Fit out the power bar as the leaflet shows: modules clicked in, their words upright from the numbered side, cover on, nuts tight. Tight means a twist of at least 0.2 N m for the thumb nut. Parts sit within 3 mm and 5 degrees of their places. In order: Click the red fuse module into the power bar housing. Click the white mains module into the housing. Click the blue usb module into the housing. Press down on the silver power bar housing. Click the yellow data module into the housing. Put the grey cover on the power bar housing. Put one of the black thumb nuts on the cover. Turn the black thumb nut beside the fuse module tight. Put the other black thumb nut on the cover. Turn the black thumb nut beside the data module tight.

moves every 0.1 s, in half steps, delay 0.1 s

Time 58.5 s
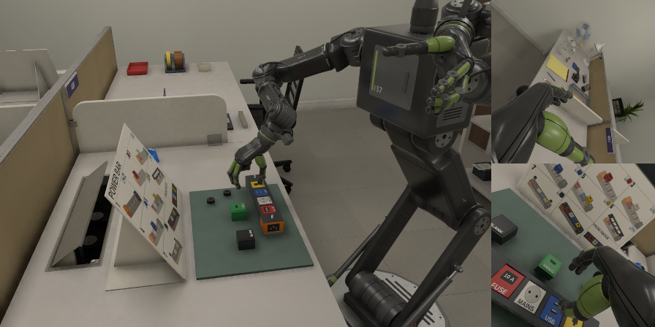C527 R500656529501600501404501473053t515514624i523583625m507583625r490540565l478539559e519600612 L565542414408513463460467586096t515512623i521394624m504394625r487393622l472396602e670524435

R405498525498484500500t500503500i500495500m500495500r500500501l501500500
R407500525498486500500t500503500i500495500m500495500e499476520
R417508522498488500500t500503500i500497500m500498500r500500501e499482512
R433520519498488502500t501516497i499492499m500492498r500500497l500501498e500494506
R461544512t500505500i500497500m500497500r500500499l500501500e502512496
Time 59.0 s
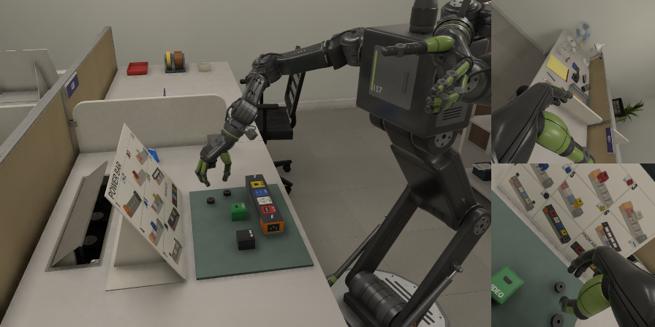C527 R475658535501600500408501460039t516521624i523575625m506576625r490540566l479539559e519594618 L565542415408513463460467586096t515512623i521394624m504394625r487393622l472396602e670524435

R488560505t499494501i500501501m500500501r500500501l500500501
R502554500r500500502
R502536502
R502518502i500501500m500501500
hold
